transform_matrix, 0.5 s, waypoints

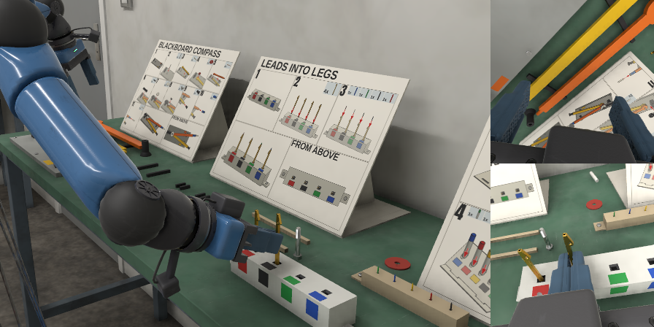R 382 -594 78, 91 6 -42, 6 -100 0, 4. L 406 301 158, 33 6 -94, 72 63 29, 94. Base. Camera -31 -1166 416, 52 80 -30, 84 -54 0
right matrix: 0.414 0.062 0.908 0.382 0.027 -0.998 0.056 -0.594 0.910 0.001 -0.415 0.078; gripper: 0.004
left matrix: -0.612 0.717 0.332 0.406 0.773 0.632 0.061 0.301 -0.166 0.294 -0.941 0.158; gripper: 0.094
base: 0.000 0.000 0.000

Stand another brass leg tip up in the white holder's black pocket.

right matrix: 0.417 0.074 0.906 0.381 0.030 -0.997 0.068 -0.594 0.908 -0.001 -0.419 0.068; gripper: 0.000
